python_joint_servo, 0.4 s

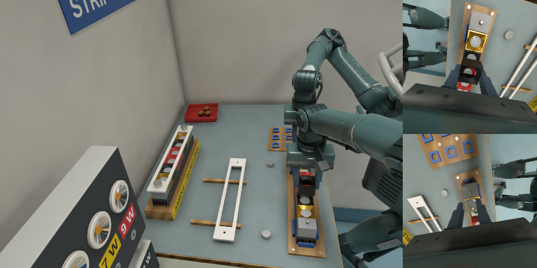R joints 139 47 -110 126 -54 87 167, 311 -163 127, 0 -1 -100, -100 7 0, 28. L joints 148 16 -119 114 -38 67 158, 318 28 121, 0 -1 -100, 100 -7 0, 42. Torso joints 221. Base. Camera 440 645 715, 19 -81 -56, -98 -15 -12
right.servo_j([2.426, 0.814, -1.914, 2.199, -0.942, 1.517, 2.906])
right.gripper.move(0.028)
left.servo_j([2.587, 0.273, -2.076, 1.985, -0.668, 1.173, 2.756])
left.gripper.move(0.042)
torso.move(0.221)
base.move(0.000, 0.000, 0.000)

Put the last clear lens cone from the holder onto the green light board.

right.servo_j([2.402, 0.588, -1.895, 2.138, -0.904, 1.381, 3.006])
right.gripper.move(0.022)
left.servo_j([2.587, 0.272, -2.076, 1.986, -0.668, 1.172, 2.757])
left.gripper.move(0.032)
